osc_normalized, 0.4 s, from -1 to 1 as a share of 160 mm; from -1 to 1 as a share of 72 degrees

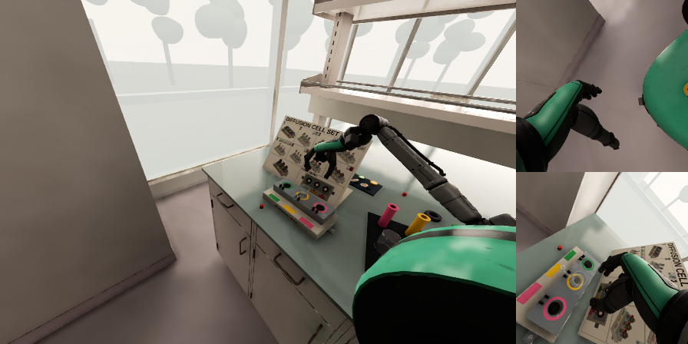R 444 -521 1022, 2 3 -100, 96 27 2, 56, tips 14 11 124, 23 82 125, 6 82 125, -10 41 66, -21 39 59. L 131 312 419, -13 16 -98, -99 7 14, 96, tips 15 12 123, 21 -106 124, 4 -106 125, -13 -107 122, -28 -104 102. Base. Head -32 28. Camera 121 -48 1344, 70 -47 -54, -53 -85 5

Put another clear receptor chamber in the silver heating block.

[0.000, 0.000, 0.000, 0.000, 0.000, 0.000, -0.16, 0.000, 0.000, 0.000, 0.000, 0.000, 0.000, 0.000, 0.000, 0.000, 0.000, 0.000, 0.000, 0.000, 0.000, 0.000, 0.000, 0.000, 0.000, 0.000, 0.000, 0.000, -1.00, 0.000, 0.000, 0.000, 0.000, 0.000, 0.000, 0.000, 0.000, 0.000, 0.000, 0.000, 0.000, 0.000, 0.000, 0.000, 0.005, 0.003, -0.008, 0.000, 0.000]
